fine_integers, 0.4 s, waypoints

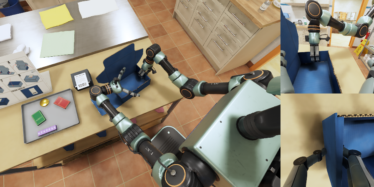R 579 -123 909, 4 26 -96, 11 96 26, 3, tips 0 -8 142, 12 12 144, -12 12 145. L 550 8 1027, -27 -94 -22, -96 27 0, 126, tips 0 102 126, 12 -102 129, -12 -103 128. Base. Camera 223 277 1780, 28 -30 -91, -69 -72 2
57853,-12311,90863,1735,30876,4159,348,0,-846,14207,1152,1204,14443,-1151,1219,14508,54956,846,102694,11368,-15079,9141,12610,0,10165,12575,1152,-10185,12905,-1151,-10253,12838,0,0,0

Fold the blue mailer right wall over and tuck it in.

57833,-12266,90509,1746,30908,4174,0,0,589,13524,1151,-144,13872,-1152,-404,13824,54246,-8498,100175,10977,-15715,8585,12610,0,10131,12563,1152,-10154,12920,-1152,-10196,12852,0,-2,-4
